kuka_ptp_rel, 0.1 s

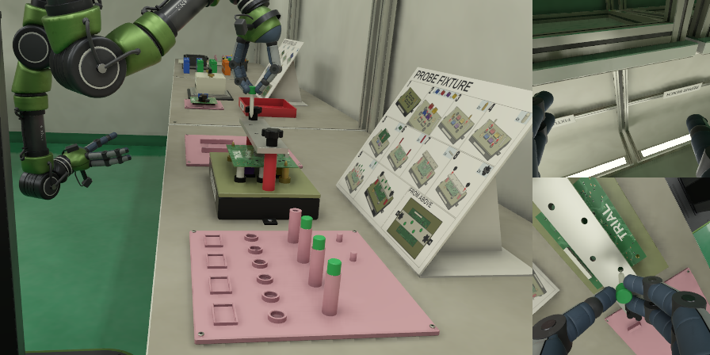R joints -31 8 121 -34 -106 -136, 462 -55 202, -3 1 -100, -87 49 3, 6, tips 0 -12 145, 12 11 147, -12 11 147. L joints -8 -20 22 -113 -108 93, 148 365 -28, 91 27 31, -32 94 13, 126, tips 0 75 145, 12 -74 147, -12 -74 147. Torso joints 709. Base. Camera 312 -1118 325, 17 95 -28, 99 -16 6

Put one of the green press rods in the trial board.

R: PTP_REL {A1 0.36, A2 -0.36, A3 -0.05, A4 0.63, A5 0.48, A6 0.30}
R: GRIP(0.0)
